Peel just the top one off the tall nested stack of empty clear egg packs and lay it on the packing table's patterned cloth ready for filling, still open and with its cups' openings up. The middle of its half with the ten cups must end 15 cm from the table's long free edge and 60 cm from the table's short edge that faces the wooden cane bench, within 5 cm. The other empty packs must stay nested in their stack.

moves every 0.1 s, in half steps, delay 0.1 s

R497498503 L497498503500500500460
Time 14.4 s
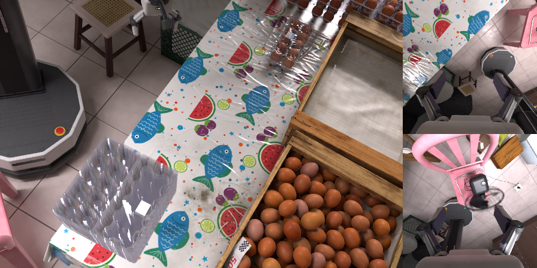C559 R342757343500600500404500471096e323656405 L500727459500600500404500471096e500647534

L492502488499496498460
L483508463497490497460
L476514436495484495460
L468518416492478494479
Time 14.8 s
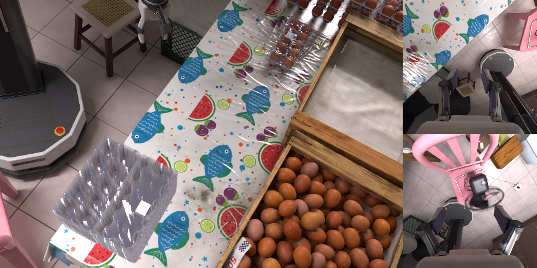C559 R342757344500600500404500471096e323656405 L498729454501600499406501467048e497641528

L465522404490476493500
L464524400488474493500
R499498502 L464524402488474493500
L465524404488474493500
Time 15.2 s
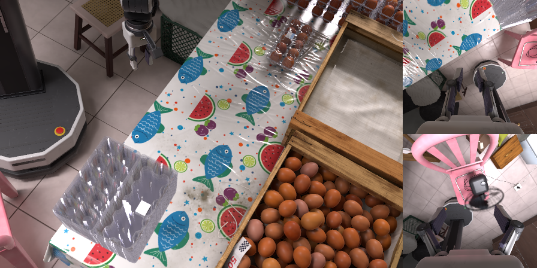C559 R341757343500600500404500471096e323656405 L491734434507600495413504450031e482628500

L464524402488474493500
L464522400488476493500
L463524398488476493500
L464524400488474493500
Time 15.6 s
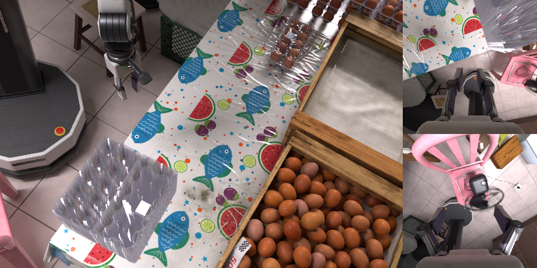C559 R342757343500600500404500471096e323656405 L484740411515598491425505434031e461629469

L464524400488474493500
L464524400488474493500
L464524400488476493500
L464524400488474493500
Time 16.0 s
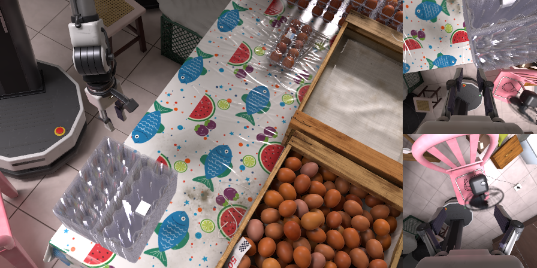C559 R341757343500600500404500471096e323656405 L478745392522597488438505422031e450635456

L465524406488476493500
L469522413490478494500
L473518427490482494500
L480512443493486496500
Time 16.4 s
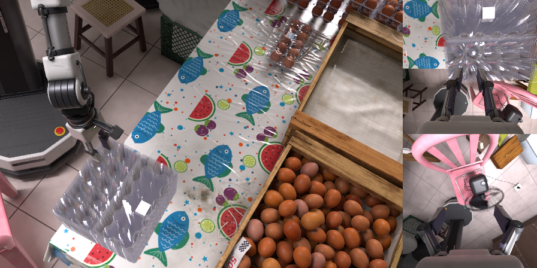C559 R341757343500600500404500471096e323656405 L471750373528595487452502413031e439649443

L486506466493490498500
L493502483
hold
hold
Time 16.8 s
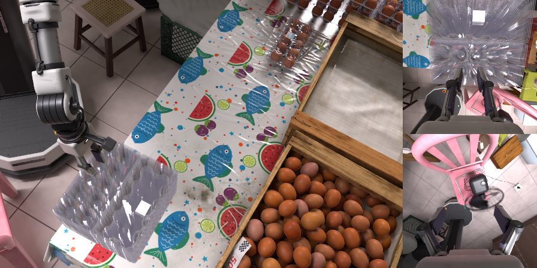C559 R341757343500600500404500471096e323655405 L469751366531594486457500410031e435656439

hold
hold
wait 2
L499496504
hold
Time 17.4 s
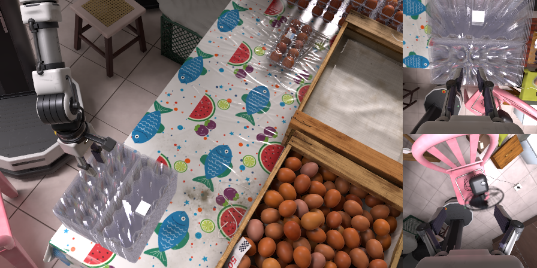C559 R341757343500600500404500471096e323656405 L469751366531594485457500410031e435656439

hold
hold
L497520511
L494540516
L494548514
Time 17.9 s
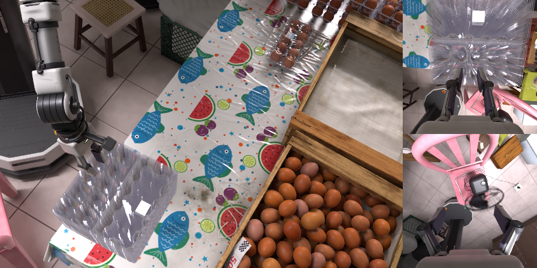C559 R341757343500600500404500471096e323656405 L469752367531594485457500410031e435657439

L498542507
L499534504
L501524502
L499512502
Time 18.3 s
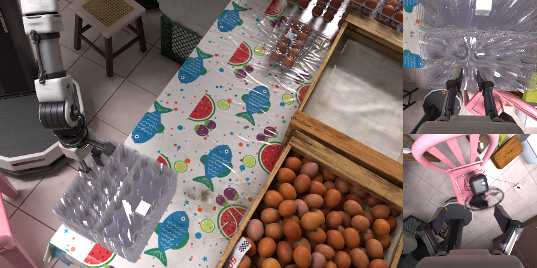C559 R341757343500600500404500471096e323656405 L468762368531594485457500410031e436662437

L499502504
hold
hold
hold
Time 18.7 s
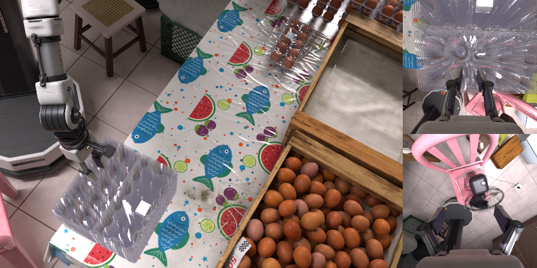C559 R341757343500600500404500471096e323655405 L468763368531594485457500410031e436663437

L499498502500500500469
hold
hold
hold
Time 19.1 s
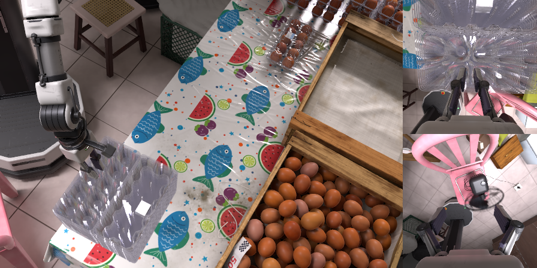C559 R341757343500600500404500471096e323656405 L468763368531594485457500410008e436663437

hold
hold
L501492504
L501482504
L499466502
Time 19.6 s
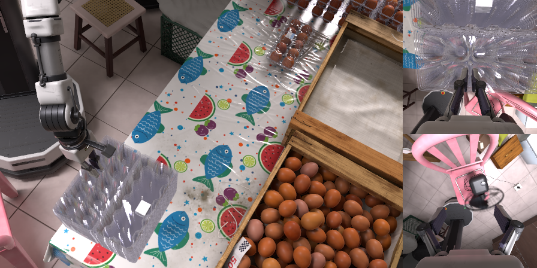C559 R341757343500600500404500471096e323656405 L468763368531594485457500410007e436663437

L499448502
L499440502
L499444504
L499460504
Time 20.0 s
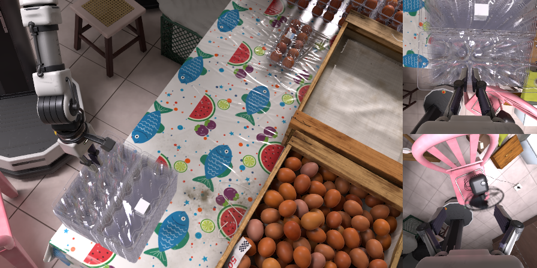C559 R341757343500600500404500471096e323655405 L468754368531594485457500410009e435656439

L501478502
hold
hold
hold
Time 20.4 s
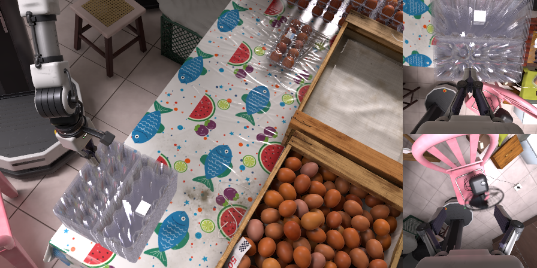C559 R341757343500600500404500471096e323656405 L468749368531594485457500410000e435653440

hold
L499504504500500500531
L501512502
L501520502
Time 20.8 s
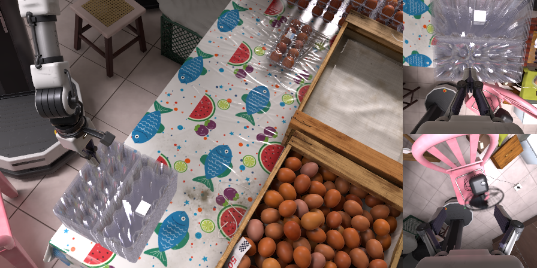C559 R341757343500600500404500471096e323656405 L468749368531594485457500410004e435653440

L501526502
L501534502
L501538502
L499540502
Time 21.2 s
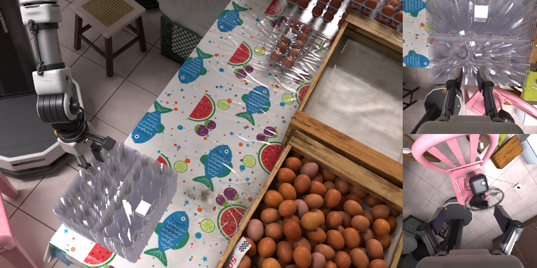C559 R341757343500600500404500471096e323656405 L468756368531594486457500410031e436659438

L499536502
L499528504
L499520504
hold
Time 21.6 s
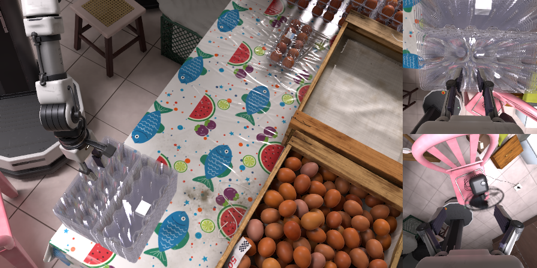C559 R341757343500600500404500471096e323655405 L468763368531594486457500410031e436663437

hold
hold
hold
L501498502500500500469
hold
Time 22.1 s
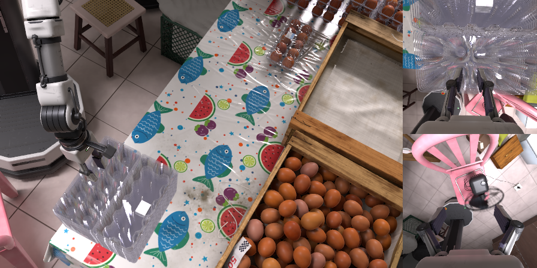C559 R341757343500600500404500471096e323655405 L468764368531594485457500410031e436664437

hold
hold
hold
hold
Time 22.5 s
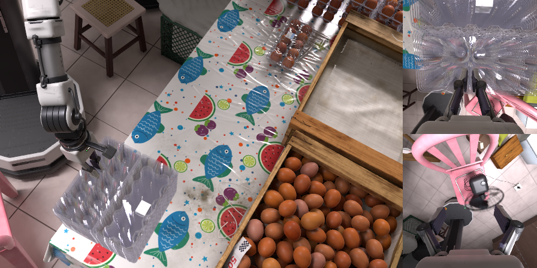C559 R341757343500600500404500471096e323656405 L468764368531594486457500410008e436664437

L499492504
L499486504
L499478502
L499470502
L499458504
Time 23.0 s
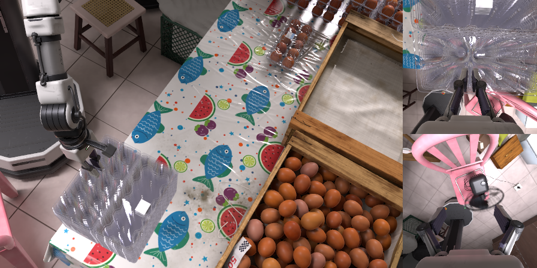C559 R341757343500600500404500471096e323655405 L468761368531594485457500410008e436661438

L499450504
L499448502
L499456502
L501474502
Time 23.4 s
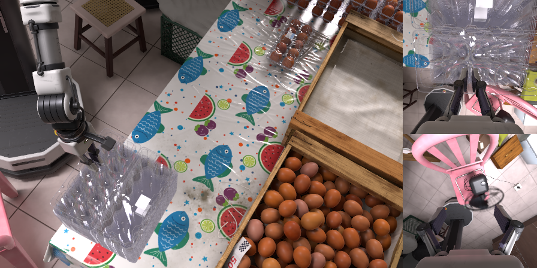C559 R341757343500600500404500471096e323656405 L468753368531594485457500410008e435656439

hold
hold
L499498504
hold
